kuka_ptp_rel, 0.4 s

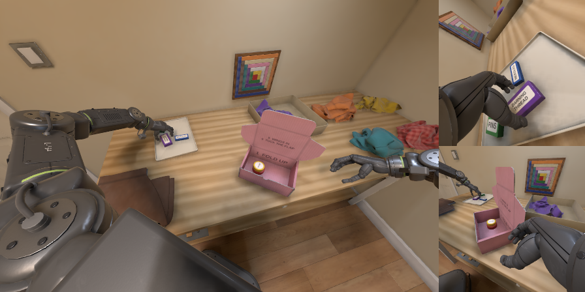R joints 75 51 -84 70 136 -67 -29, 541 -211 952, -46 44 -77, 69 72 0, 34, tips 13 16 104, 18 63 105, 3 63 105, -11 63 102, -23 65 92. L joints 83 78 -117 67 142 -32 -78, 494 554 836, 9 15 -99, -85 53 0, 61, tips 12 -2 105, 20 -76 106, 5 -75 105, -8 -34 55, -18 -32 50. Torso joints 720. Base. Head 27 48. Camera 124 36 1389, 60 30 -74, 45 -89 0

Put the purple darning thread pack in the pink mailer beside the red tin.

R: PTP_REL {A1 0.00, A2 0.04, A3 0.00, A4 0.06, A5 0.00, A6 0.01, A7 0.00}
L: PTP_REL {A1 -1.85, A2 -0.56, A3 0.72, A4 -0.53, A5 1.27, A6 0.91, A7 -0.79}
L: GRIP(48.2)
L: SET_thumb({thumb_x 0.0, thumb_y -4.3, thumb_z 0.0})
L: SET_index({index_x 0.0, index_y 4.6, index_z 0.0})
L: SET_middle({middle_x 0.0, middle_y 5.8, middle_z 0.0})
